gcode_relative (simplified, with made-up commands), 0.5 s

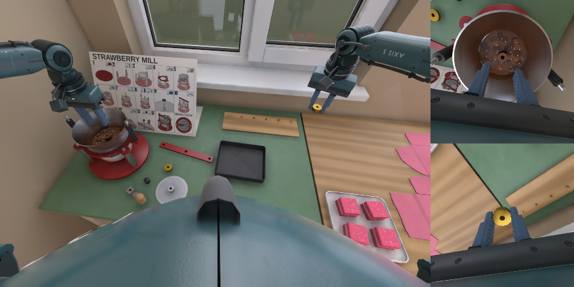R 579 -330 202, -1 -1 -100, 48 88 -1, 27. L 517 380 192, -1 0 -100, 11 99 0, 40. Base. Head 1 53. Camera 104 1 621, 61 1 -80, 1 -100 0

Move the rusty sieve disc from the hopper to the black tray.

T1 G91 G1 X0.0 Y0.0 Z0.0 A0.0 B0.0 C0.0 S20.8
T2 G91 G1 X-0.7 Y0.7 Z-27.6
